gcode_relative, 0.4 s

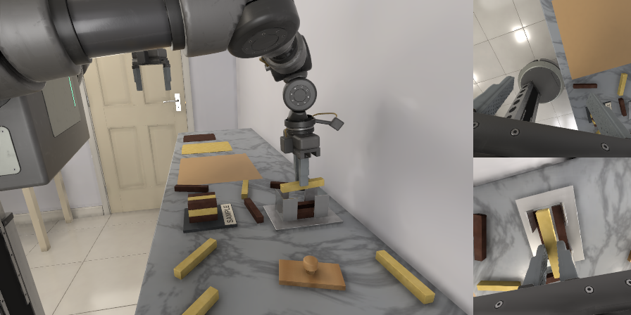R 634 -114 101, 7 -1 -100, -17 -99 0, 16. L 323 343 324, 0 0 -100, 76 -64 0, 110. Base. Camera 295 -629 352, 30 90 -30, 95 -33 -3

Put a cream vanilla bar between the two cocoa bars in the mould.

T1 G91 G1 X-0.9 Y0.0 Z-10.1 A-0.3 B-0.4 C0.0 S10.9
